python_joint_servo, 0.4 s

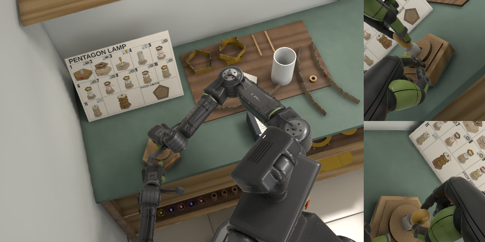R joints 79 27 -91 107 39 -94 99, 510 -87 103, 4 -2 -100, 94 -33 4, 14, tips 16 27 124, 15 67 125, 7 45 70, -10 42 62, -21 40 56. L joints 55 36 -75 106 52 -45 13, 458 11 35, 8 -14 -99, -55 82 -16, 0, tips 32 -78 94, 29 -110 121, 6 -40 64, -10 -37 58, -22 -37 55. Torso joints 391. Base. Camera -68 450 1740, 30 -36 -88, -87 -48 -9
right.servo_j([1.371, 0.479, -1.581, 1.864, 0.689, -1.634, 1.720])
right.gripper.move(0.014)
right.move_thumb(0.016, 0.027, 0.124)
right.move_index(0.015, 0.067, 0.125)
right.move_middle(0.007, 0.045, 0.070)
right.move_ring(-0.010, 0.042, 0.062)
right.move_little(-0.021, 0.040, 0.056)
left.servo_j([0.952, 0.635, -1.313, 1.850, 0.912, -0.783, 0.229])
left.gripper.move(0.000)
left.move_thumb(0.032, -0.078, 0.094)
left.move_index(0.029, -0.110, 0.121)
left.move_middle(0.006, -0.040, 0.064)
left.move_ring(-0.010, -0.037, 0.058)
left.move_little(-0.022, -0.037, 0.055)
torso.move(0.391)
base.move(0.000, 0.000, 0.000)

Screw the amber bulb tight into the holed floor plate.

right.servo_j([1.371, 0.479, -1.581, 1.862, 0.689, -1.634, 1.720])
right.gripper.move(0.004)
right.move_thumb(-0.001, 0.035, 0.124)
right.move_index(0.031, 0.060, 0.125)
right.move_middle(0.007, 0.045, 0.069)
right.move_little(-0.021, 0.040, 0.055)
left.servo_j([0.954, 0.629, -1.321, 1.841, 0.912, -0.799, 0.228])
left.move_thumb(0.033, -0.078, 0.094)
left.move_index(0.028, -0.103, 0.124)
